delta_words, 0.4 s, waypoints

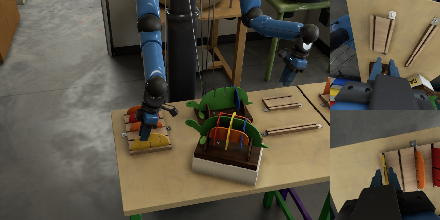R -103 934 1049, -25 97 -5, -19 0 98, 22. L 488 875 1308, -25 97 -5, 19 0 -98, 22. Base. Camera 1017, -1 61 79, 100 2 0

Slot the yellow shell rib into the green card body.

R down 5 tipaway 0 close 22 L right 0 B500500500
